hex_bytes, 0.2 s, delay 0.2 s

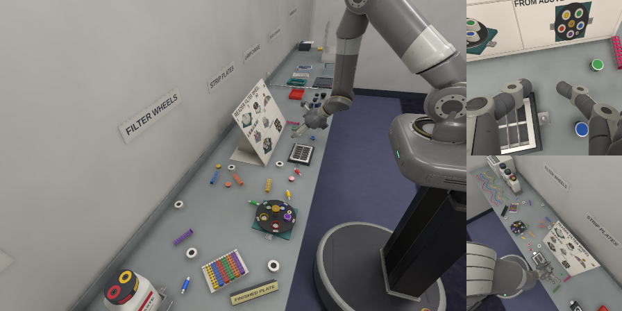R 269 673 998, -50 78 37, 60 0 80, 35, tips 0 -30 176, 30 124 157, 0 28 178, -30 125 157. Camera 744, -6 62 78, 100 9 0

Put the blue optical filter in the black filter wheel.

6CB9437867DA801806C4A800800800800800800800800800800800800
